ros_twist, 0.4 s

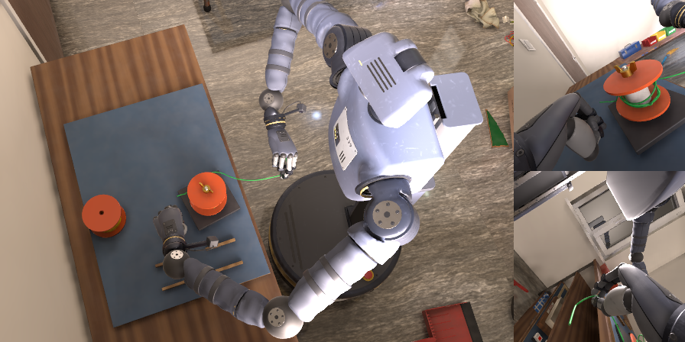R 240 -58 839, 20 61 -76, -33 78 54, 0, tips 15 40 124, 24 54 125, 6 55 125, -10 41 64, -21 39 58. L 565 34 853, -7 -37 -93, -23 91 -35, 0, tips 21 -44 80, 18 -47 124, 6 -43 74, -10 -40 66, -22 -39 60. Base. Camera 429 506 2355, -7 -36 -93, -99 15 1

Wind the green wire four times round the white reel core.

right_twist: {linear: {x: 0.037, y: -0.007, z: -0.014}, angular: {x: 0.00, y: 0.00, z: 0.00}}
right_gripper: {position: 0.000}
right_thumb: {thumb_x: 0.000, thumb_y: 0.000, thumb_z: 0.000}
right_index: {index_x: 0.000, index_y: 0.000, index_z: 0.000}
right_middle: {middle_x: 0.000, middle_y: 0.000, middle_z: 0.000}
right_ring: {ring_x: 0.000, ring_y: 0.000, ring_z: 0.000}
right_little: {little_x: 0.000, little_y: 0.000, little_z: 0.000}
left_twist: {linear: {x: 0.000, y: 0.000, z: 0.000}, angular: {x: 0.00, y: 0.00, z: 0.00}}
left_gripper: {position: 0.000}
left_thumb: {thumb_x: 0.000, thumb_y: 0.000, thumb_z: 0.000}
left_index: {index_x: 0.000, index_y: 0.000, index_z: 0.000}
left_middle: {middle_x: 0.000, middle_y: 0.000, middle_z: 0.000}
left_ring: {ring_x: 0.000, ring_y: 0.000, ring_z: 0.000}
left_little: {little_x: 0.000, little_y: 0.000, little_z: 0.000}
cmd_vel: {linear: {x: 0.000, y: 0.000}, angular: {z: 0.000}}
